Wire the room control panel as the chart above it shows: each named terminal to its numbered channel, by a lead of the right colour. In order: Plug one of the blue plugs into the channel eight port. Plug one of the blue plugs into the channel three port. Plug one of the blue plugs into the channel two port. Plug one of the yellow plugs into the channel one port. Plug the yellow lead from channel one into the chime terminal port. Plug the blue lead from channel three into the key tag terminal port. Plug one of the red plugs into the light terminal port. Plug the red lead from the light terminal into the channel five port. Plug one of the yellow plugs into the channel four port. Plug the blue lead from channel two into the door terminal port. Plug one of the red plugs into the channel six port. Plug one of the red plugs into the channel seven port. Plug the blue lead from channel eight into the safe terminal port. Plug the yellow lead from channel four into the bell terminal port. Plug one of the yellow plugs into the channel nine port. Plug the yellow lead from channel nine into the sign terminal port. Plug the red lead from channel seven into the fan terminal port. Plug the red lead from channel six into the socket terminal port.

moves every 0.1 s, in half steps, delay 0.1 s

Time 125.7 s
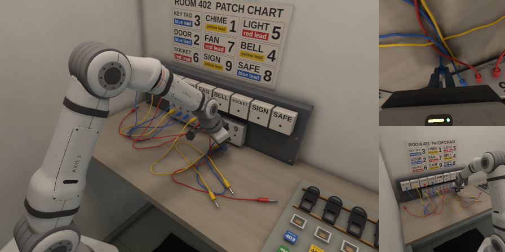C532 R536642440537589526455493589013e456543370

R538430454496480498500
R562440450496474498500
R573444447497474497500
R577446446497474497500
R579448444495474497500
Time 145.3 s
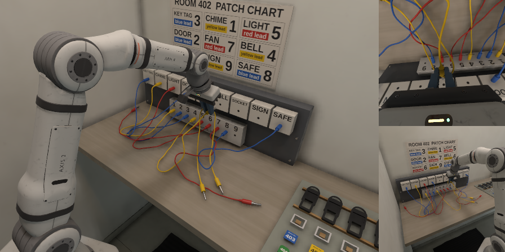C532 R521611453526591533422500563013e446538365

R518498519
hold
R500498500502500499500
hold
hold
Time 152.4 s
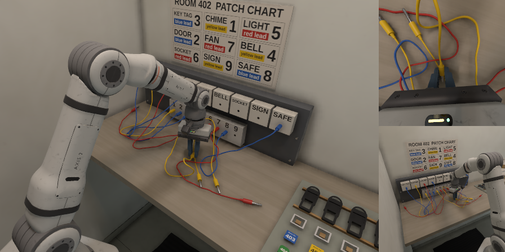C532 R507648433498600494404500528013e455545376

R498500491
hold
hold
hold
R500500500
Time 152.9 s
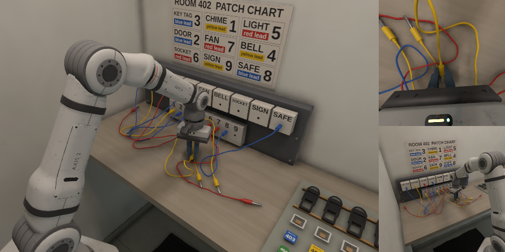C532 R506648431498600493404500528013e454544374

R500498500
R499484498504504499500
R500462497507508497500
R502434499511514494500
R504416502513518494500
R513410516517522492500
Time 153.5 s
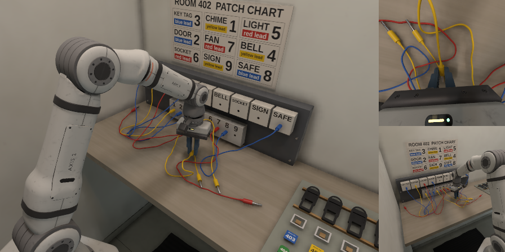C532 R506641430500600498406501534013e451541370

R522416531518524491500
R532428549518524491500
R540436560517522492500
R544442565517522492500
R544448565518522491500
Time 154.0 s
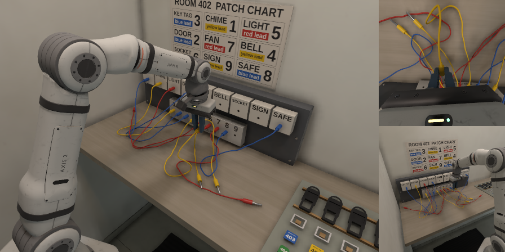C532 R513620439508599512415501552013e448539366

R540460560515516493500
R538472554509510495500
R535486546
R530494537
R518498522
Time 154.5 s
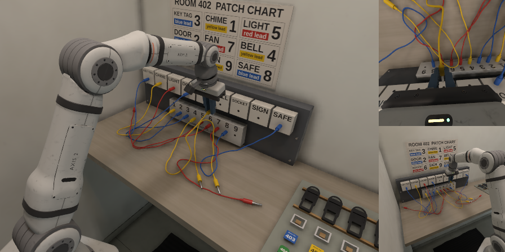C532 R523611454515597520422499562013e453543373

R508500509
hold
hold
hold
hold
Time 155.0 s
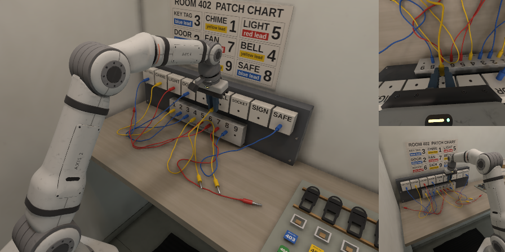C532 R525611457515597520422499562013e455545376

R502500499
R504500502
R506498508498500501500
R508498509
R508500509
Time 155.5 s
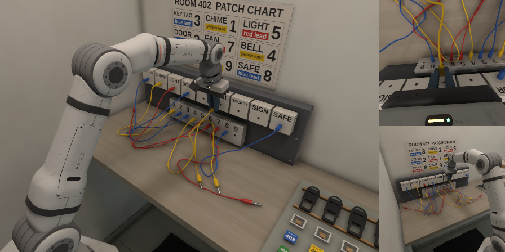C532 R526611458515597519422499562013e456545377

R506500508
R508500509
R510500510
R508500509
R509500508
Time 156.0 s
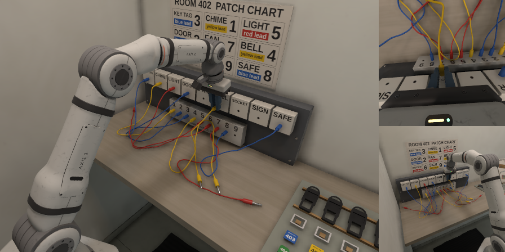C532 R528611460514597519421499562013e458547379

R510500510502500499500
R513500513
R510500512
R510500512
R513500516
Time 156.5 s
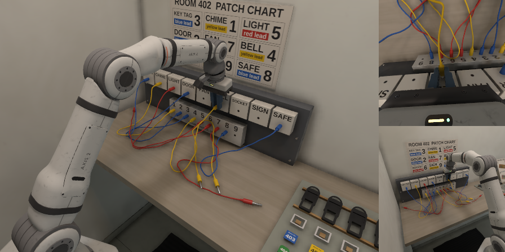C532 R529611462514597519421499562013e460549381

R514500517
R516500520
R515500519
hold
R508500507
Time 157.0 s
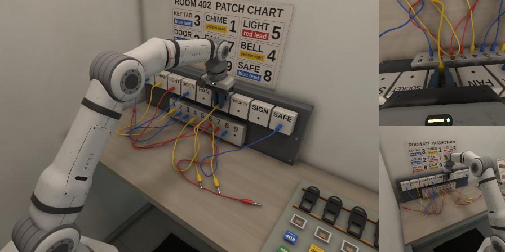C532 R531611464513597518421499562013e462552384

R504500502
R502500499
R500500497
hold
hold
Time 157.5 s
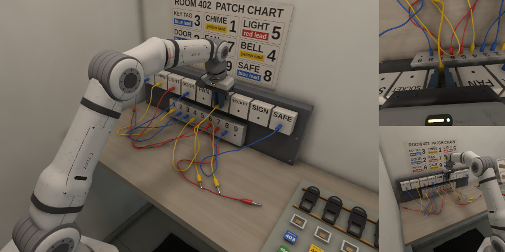C532 R531611464514597519421499562013e461551383

R500500497500500500513
hold
hold
hold
R496492498
R495472494
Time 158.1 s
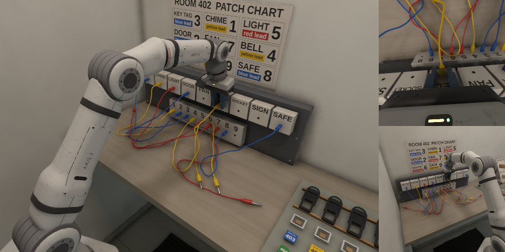C532 R531611464514597519421499562026e461551383

R492458486502502499500
R488460476502508499500
R484476467499522498500
R483496460499544498500
R481516454499562498500
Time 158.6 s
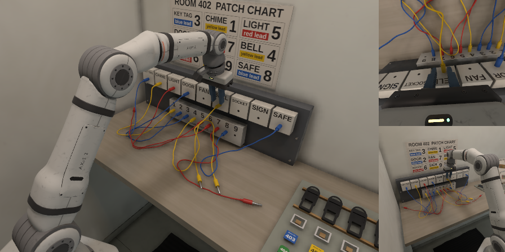C532 R528604459517597519426500567026e458547379

R480526444499574496500
R478530438499576496500
R476532435499576496500
R476532435499576496500
R476532435499578496500
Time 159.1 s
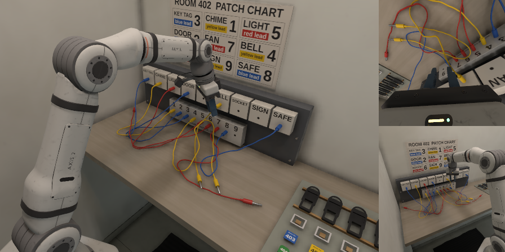C532 R523610445527596504479502598026e449541372

R476530435499578496500
R476532435499576496500
R475530438499576496500
R474530436500578497500
R475530438500578497500
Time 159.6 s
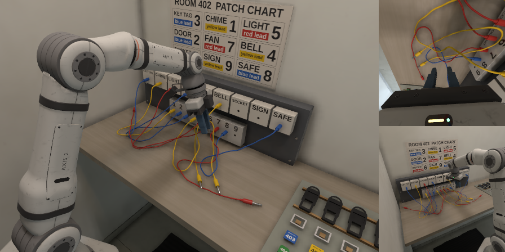C532 R517618428527595484545502589026e446538368

R478528441499576496500
R480530447499576496500
R485540450500574497500
R490546459499564498500
R496540473499548498500
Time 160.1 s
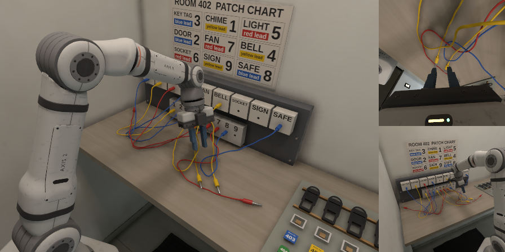C532 R511627414514594470591500541026e447538366

R499528486499532498500
R501514494499516498500
hold
R500500500500500500500
hold
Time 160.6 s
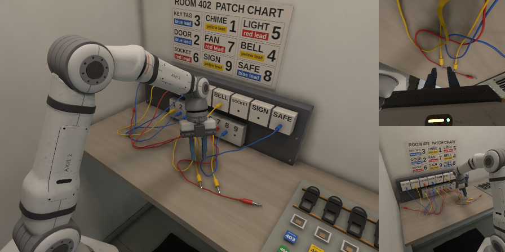C532 R511633410507594466599499517026e450540368

hold
hold
R501516494497502500500
R501538489492504499500
R502560480489504499500
R501568476487504500500
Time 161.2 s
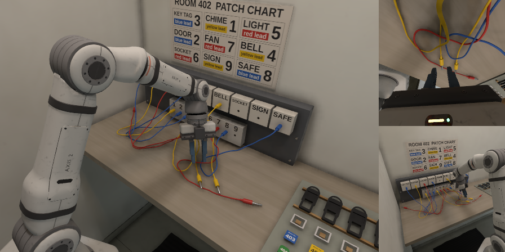C532 R511636409506593464599499515026e451541369

R501558476
R502542483497502500500
R501522489
R499508496500500500474
R500500500
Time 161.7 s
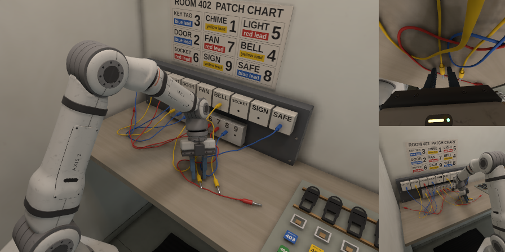C532 R512649404506591458599500513026e456544373

hold
hold
hold
hold
R500496503
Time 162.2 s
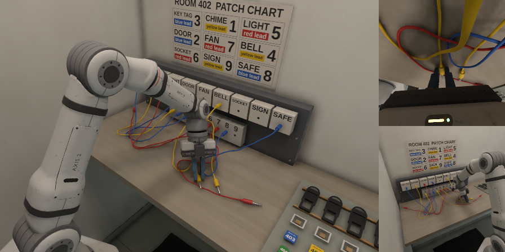C532 R512649404506591458599500513013e456544373

R500478510
R501458520500496500500
R506446526500472500500
R514448530500444500500
R521454532500426500500
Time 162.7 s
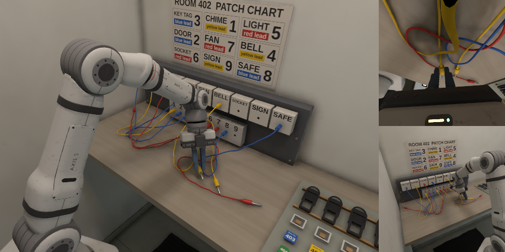C532 R512641408511591459597500526013e453542372

R525458534499422498500
R529466536499420498500
R531472539500420500500
R534478542500418500500
R536480545502418499500
